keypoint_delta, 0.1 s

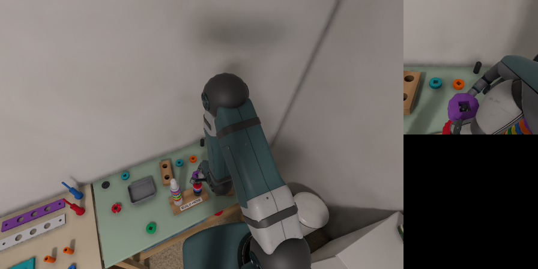R -18 819 419, -43 90 6, 15 0 99, 25, tips 15 19 125, 15 74 125, 6 45 62. Base. Camera 1033, 0 78 63, 100 0 0

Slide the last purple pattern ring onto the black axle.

R500528500502500515497500485t501511498i501489498m500500500 B500500500
